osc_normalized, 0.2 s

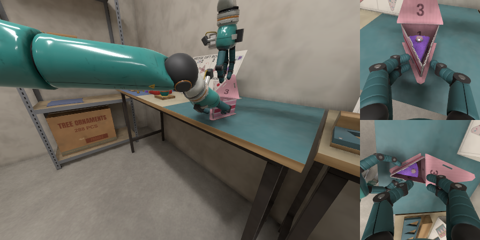R 606 -269 141, 16 -16 -97, 65 -72 23, 27, tips 0 -22 145, 12 21 146, -12 22 146. L 568 -227 31, 54 -66 -53, -77 -63 0, 40, tips 0 29 145, 12 -28 146, -12 -28 146. Base. Head -12 22. Camera 190 -19 158, 91 -19 -37, -21 -98 0

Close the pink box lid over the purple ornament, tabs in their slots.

[0.000, 0.000, 0.000, 0.000, 0.000, 0.000, 0.58, 0.000, 0.000, 0.000, 0.000, 0.000, 0.000, 0.000, 0.000, 0.000, 0.002, 0.000, 0.001, 0.000, 0.000, 0.000, 0.39, 0.000, -0.015, 0.000, 0.000, 0.022, -0.001, 0.000, 0.012, 0.000, 0.000, 0.000, 0.000, 0.000, 0.000]
